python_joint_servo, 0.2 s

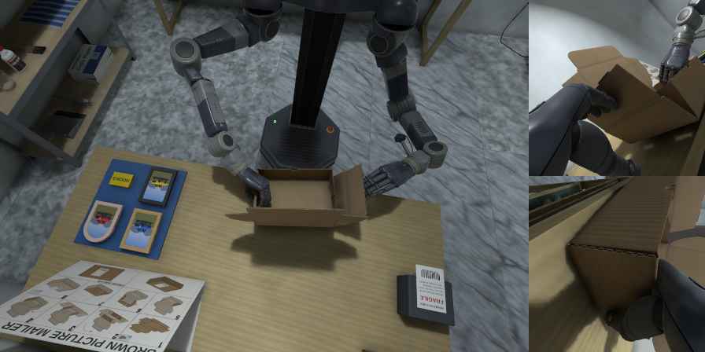R joints 39 91 -108 70 -36 26 63, 663 -120 828, 72 9 -69, -12 99 0, 5, tips 15 39 123, 21 59 125, 4 59 124, -12 59 121, -28 58 109. L joints 59 38 -45 84 105 -66 -70, 559 218 888, 49 -58 -64, -35 54 -76, 81, tips 15 -1 126, 21 -95 127, 4 -99 125, -12 -100 121, -28 -100 105. Torso joints 441. Base. Camera 898 -29 1668, -38 -9 -92, -19 98 -2
right.servo_j([0.676, 1.584, -1.891, 1.227, -0.625, 0.460, 1.102])
right.gripper.move(0.005)
right.move_thumb(0.015, 0.039, 0.123)
right.move_index(0.021, 0.059, 0.125)
right.move_middle(0.004, 0.059, 0.124)
right.move_ring(-0.012, 0.059, 0.121)
right.move_little(-0.028, 0.058, 0.109)
left.servo_j([1.034, 0.663, -0.786, 1.461, 1.825, -1.158, -1.220])
left.gripper.move(0.081)
left.move_thumb(0.015, -0.001, 0.126)
left.move_index(0.021, -0.095, 0.127)
left.move_middle(0.004, -0.099, 0.125)
left.move_ring(-0.012, -0.100, 0.121)
left.move_little(-0.028, -0.100, 0.105)
torso.move(0.441)
base.move(0.000, 0.000, 0.000)

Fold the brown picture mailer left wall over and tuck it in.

right.servo_j([0.682, 1.551, -1.887, 1.232, -0.642, 0.431, 1.064])
right.gripper.move(0.000)
right.move_thumb(0.017, 0.057, 0.116)
right.move_index(0.020, 0.051, 0.122)
right.move_middle(0.004, 0.056, 0.123)
right.move_ring(-0.012, 0.057, 0.121)
left.servo_j([0.885, 0.773, -0.749, 1.283, 1.934, -1.188, -1.344])
left.gripper.move(0.064)
left.move_thumb(0.015, -0.015, 0.126)
left.move_index(0.021, -0.090, 0.127)
left.move_middle(0.004, -0.094, 0.125)
left.move_ring(-0.012, -0.098, 0.121)
left.move_little(-0.028, -0.098, 0.106)
torso.move(0.440)
